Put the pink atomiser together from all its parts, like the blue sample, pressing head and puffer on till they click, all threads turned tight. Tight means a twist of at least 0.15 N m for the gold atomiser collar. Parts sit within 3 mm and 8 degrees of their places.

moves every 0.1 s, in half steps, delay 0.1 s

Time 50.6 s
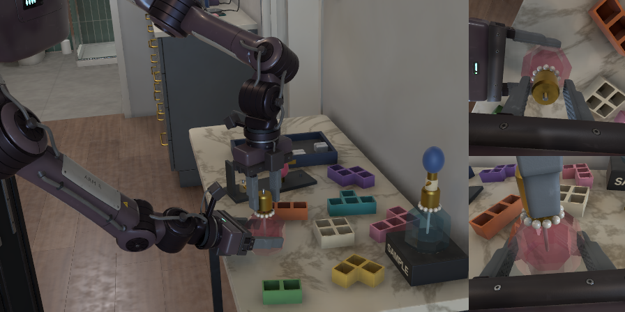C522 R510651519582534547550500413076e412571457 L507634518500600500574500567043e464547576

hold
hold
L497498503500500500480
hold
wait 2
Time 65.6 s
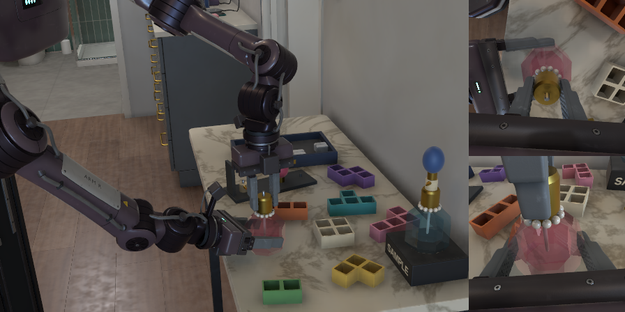C522 R510651519582534547550500413076e412571458 L507635518500600500596500527032e464546575

L497498505500606500500
L499498504500606500500
L499498504500606500500
L499498502500604500500
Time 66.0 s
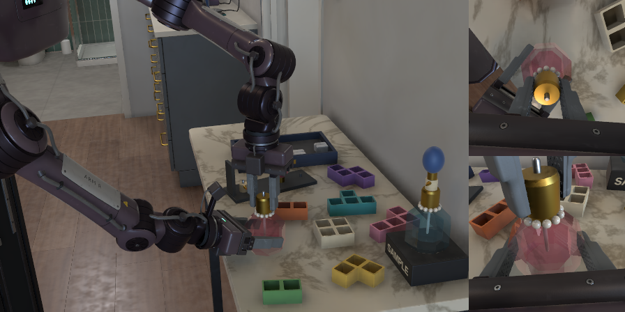C522 R510651519582534547550500413076e412571458 L507636518500600500586500449032e465543575

L499498502500604500500
L497498505500606500500
L499498504500606500500
L499498504500604500500
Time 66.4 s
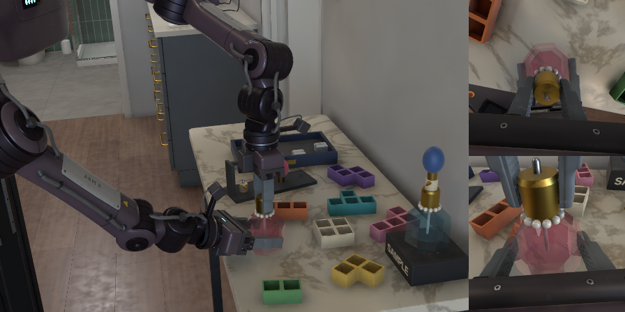C522 R510651519582534547550500413076e412571458 L507636518500600500522500403032e467540574

L499498504499604498500
L499498502499606498500
L499498502500606500500
L499498502499606498500
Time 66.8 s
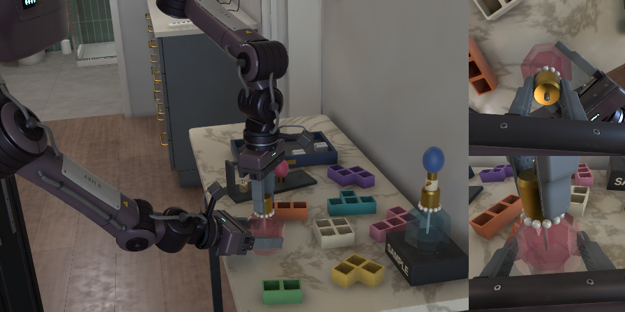C522 R510651519582534547550500413076e412571458 L507636518500600500445500416032e468536573

L499498502499606498500
L499498504500606500500
L499498502500606500500
L499498502499604498500
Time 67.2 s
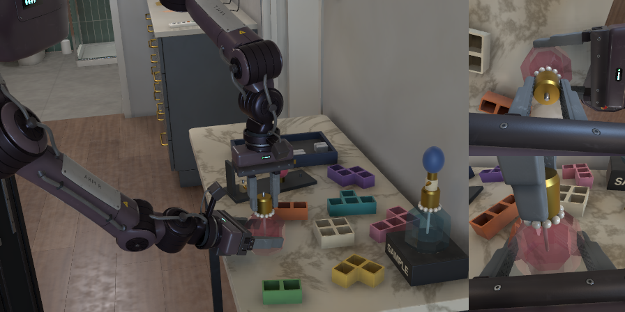C522 R510651519582534547550500413076e412571458 L507636518500600500402500482032e468532571

L499498502499604498500
L499498502500606500500
L499498502500582500500
L499498504500540500500
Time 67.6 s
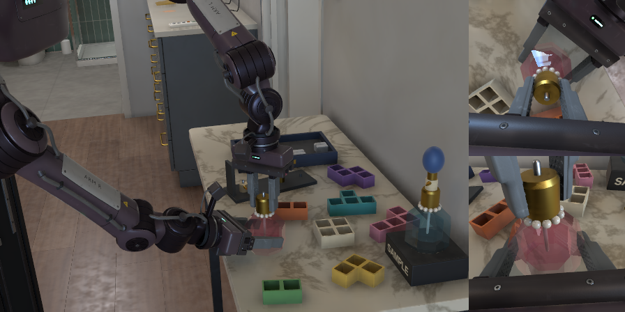C522 R510651519582534547549500413076e412571458 L507636518500600500419500558032e469527570

L497498503
hold
hold
hold
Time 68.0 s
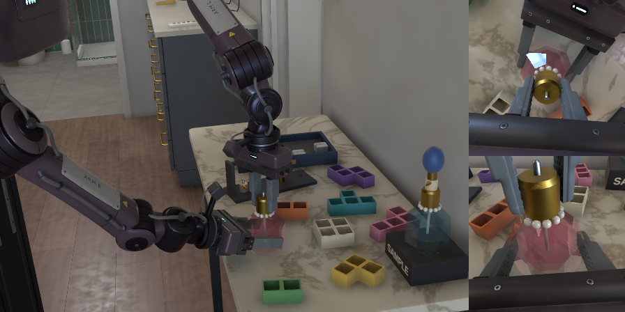C522 R510651519582534546549500413076e411571458 L507636518500600500429500571032e469526569

hold
hold
hold
L496498501500502500518
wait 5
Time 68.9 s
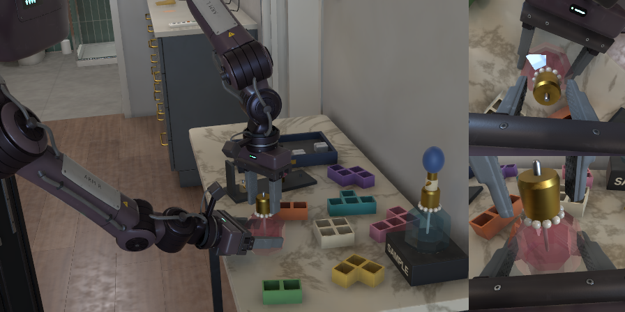C522 R510651520582534547549500413076e412571458 L507636517500600500430500571050e469526569

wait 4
L499498504
hold
hold
hold
L497468503
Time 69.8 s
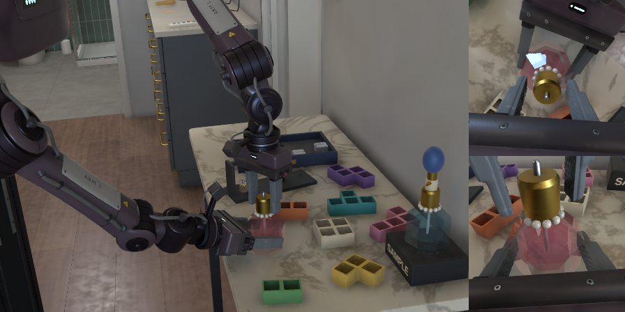C522 R510651519582534547550500413076e412571458 L507636518500600500430500571050e469526569

L498438507
L500424531e523436541
L499426558498498501497e529436571
L495444584490490503500e530450612
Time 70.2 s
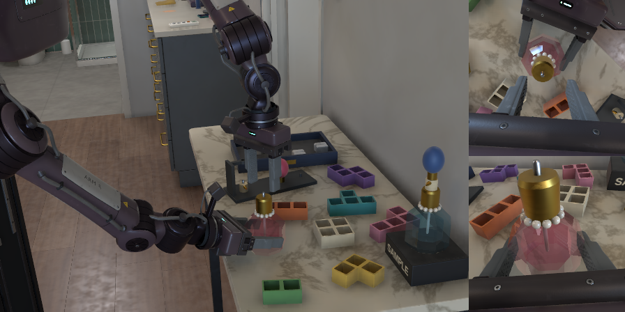C522 R510651519581534547550500413076e412571458 L507623522501600500430500571050e473517575

L489466600482482503500
L483482606476474504495
L478492605473470507489
L478502603470468510500
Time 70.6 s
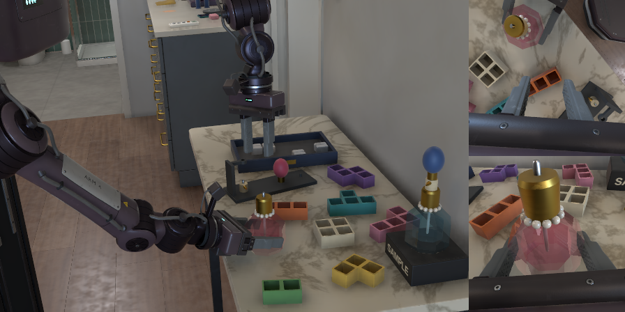C522 R510651519582534547550500413076e412571458 L505616543500599486419508559036e476508606

L479514601470468510495
L481530598470470512500
L480542594471470516495
L480552588472470518500
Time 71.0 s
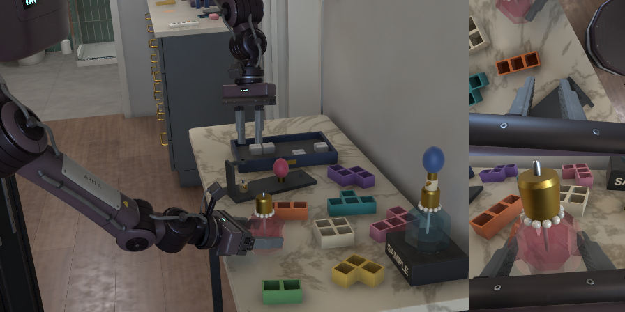C522 R510651519582534547550500413076e412571458 L501621565497593463407511535026e466513638

L483558583472470518496
L483560577474470517500
L486556564477472516500
L489548530486482510500
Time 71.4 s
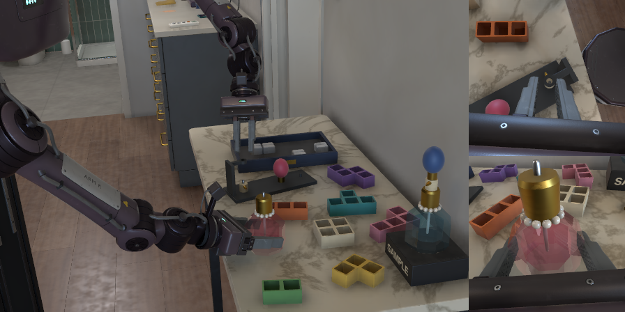C522 R510651519582534547550500413076e412571457 L497634583496583444401503512022e454521652

L494538500493492504500
L495522489
hold
hold
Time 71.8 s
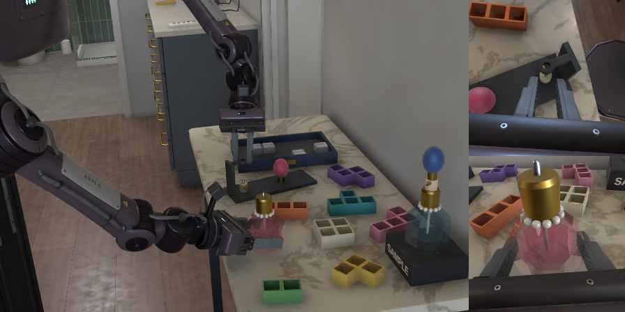C522 R510651519582534547549500413076e412571458 L496641584497580439400500506022e453527651

hold
hold
hold
L499498496
L501498496
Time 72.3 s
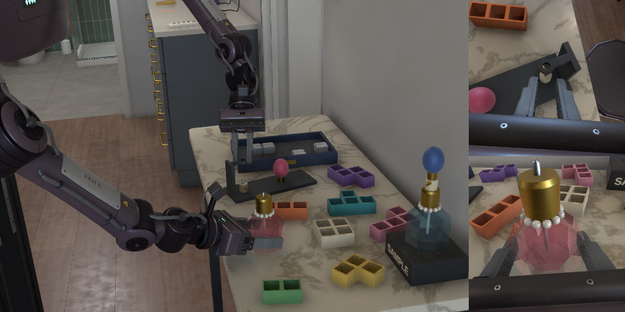C522 R510651519582534547550500413076e412571458 L496641584497580440400500506022e453527651

hold
hold
L498518484500500500496
L498536469
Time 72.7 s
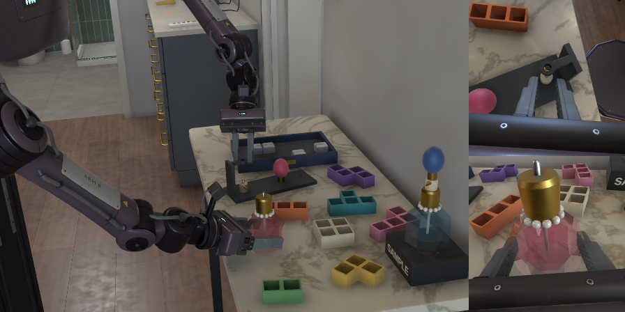C522 R510651519582534547550500413076e412571458 L496641584497580440400500506022e453527651

L495540466
L496532470
L495520483
hold
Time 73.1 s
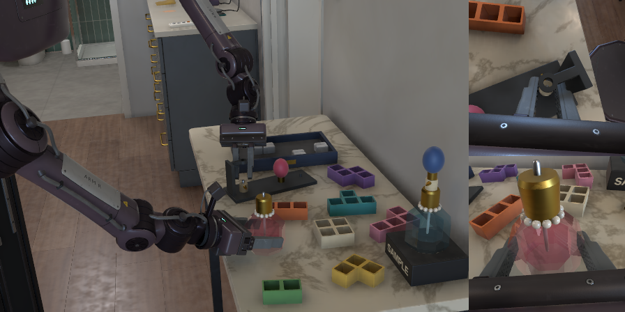C522 R510651519582534547550500413076e412571458 L496649577496580440400500506018e456533645

hold
hold
hold
hold
L500498500502500499482
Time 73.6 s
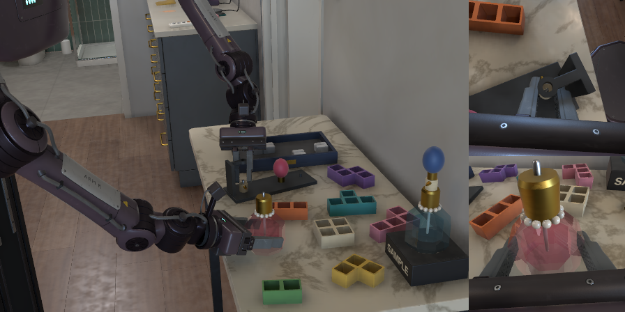C522 R510651519582534547550500413076e412571458 L496650577497580440400500506018e456534645

hold
L498498499
hold
hold
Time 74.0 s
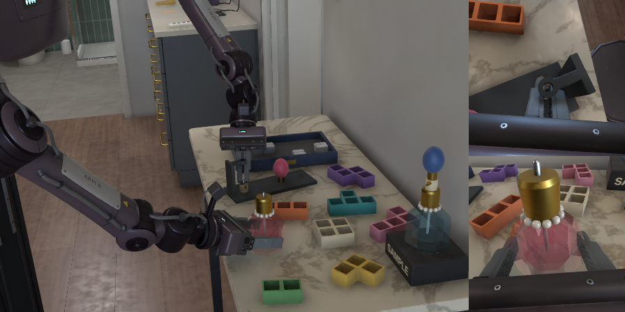C522 R510651519582534547550500413076e412571458 L496650577497580440400500506005e457534645

hold
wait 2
L500474516
L501446535
L503418541
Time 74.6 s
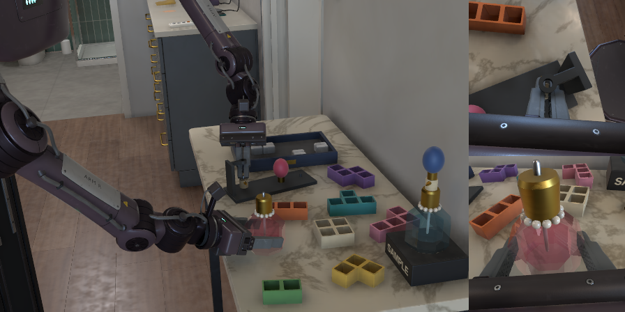C522 R510651519582534547550500413076e412571458 L496646579497580440400500505004e456532646

L506400530498498501500
L513394493498486501500e476448533
L514402453501472502500e483462521
L514418420501466502500
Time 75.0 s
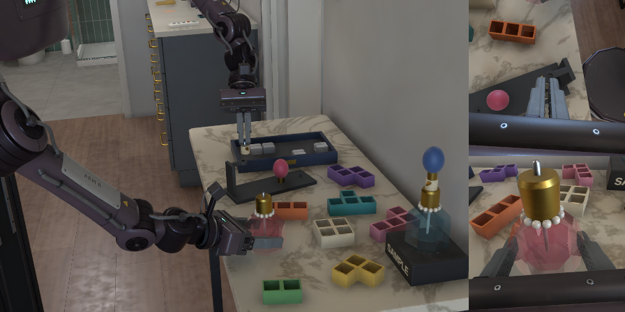C522 R510651519582534547550500413076e412571458 L498625582502580440400500498004e449520656

L515436401500468500500
L514450391499468498500
L515462386499468498500
L515476384500468500500
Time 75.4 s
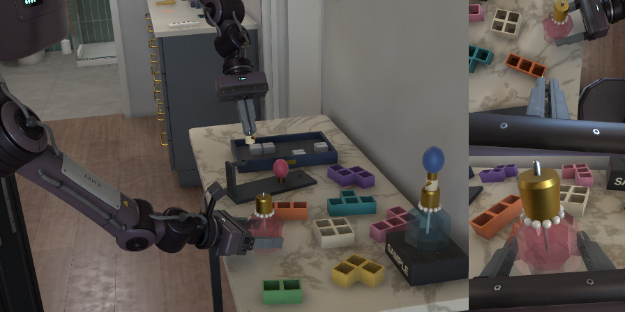C522 R510651519582534547550500413076e412571458 L502612560517580442404500473004e451518655

L514486382500468500500
L512500383499468498500e563520411
L513508387499470498500e558524400
L513514393499472498500
